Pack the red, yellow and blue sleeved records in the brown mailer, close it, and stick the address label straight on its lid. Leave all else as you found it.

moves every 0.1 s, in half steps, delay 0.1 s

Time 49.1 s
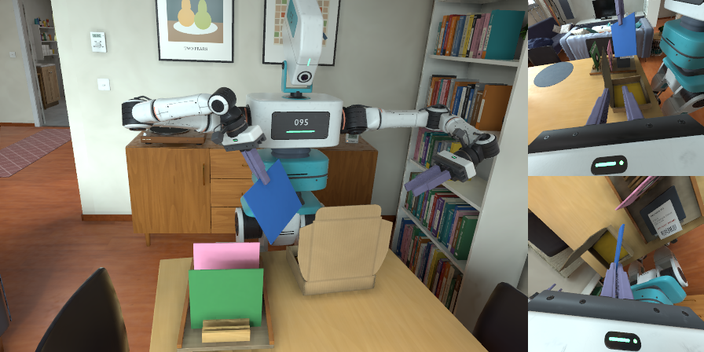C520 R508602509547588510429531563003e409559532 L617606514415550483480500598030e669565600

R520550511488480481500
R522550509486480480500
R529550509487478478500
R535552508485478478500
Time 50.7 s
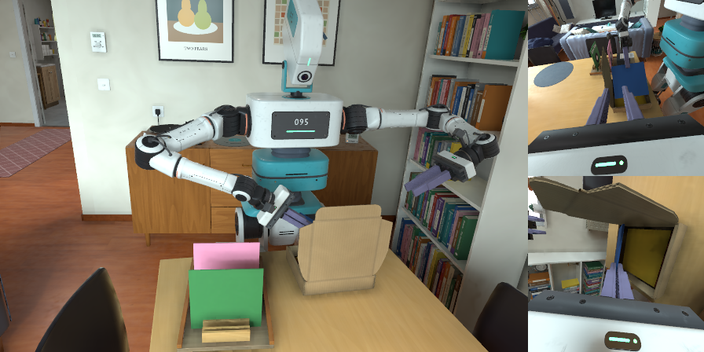C520 R549643517582555516446584491003e422584518 L618606514415550483480500598030e669565600

R500500500
hold
hold
hold
R509524498
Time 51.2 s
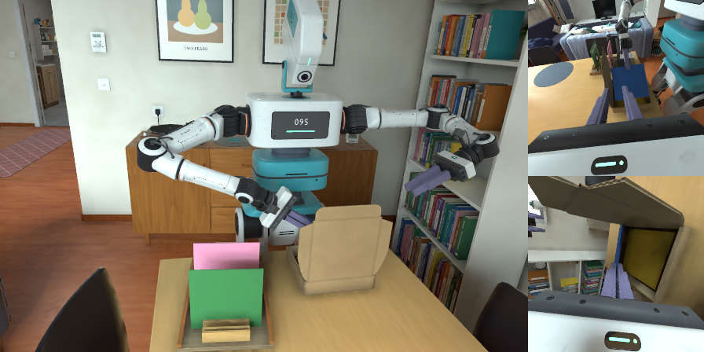C520 R550644518582555516446584489003e423585517 L618606514415550483480500598030e669565600

R520548494
R524556495e530530485
R520554494e530528487
R513542497
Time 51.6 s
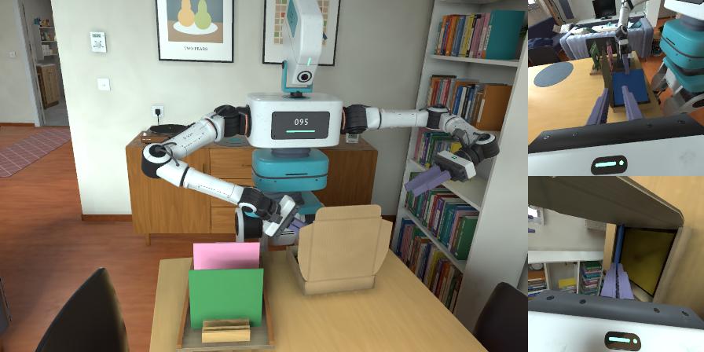C520 R554654517582555517446584490003e429591514 L618606514415550483480500598030e669565600

R506528499498502500527
hold
R500504500500500500500
hold
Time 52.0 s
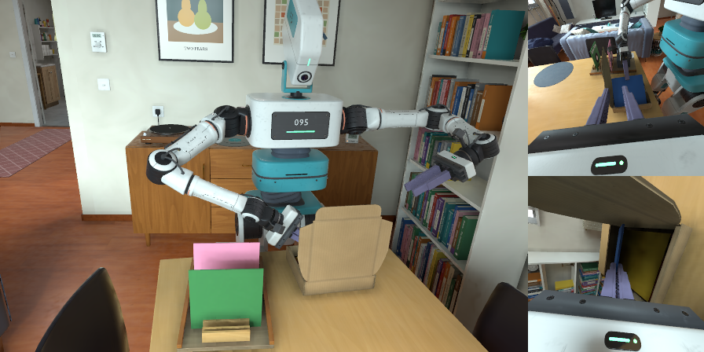C520 R555659516582555516446584489003e431593514 L617606514415550483480500598030e669566600

hold
hold
R500500502500500502520
R498508500498500516500
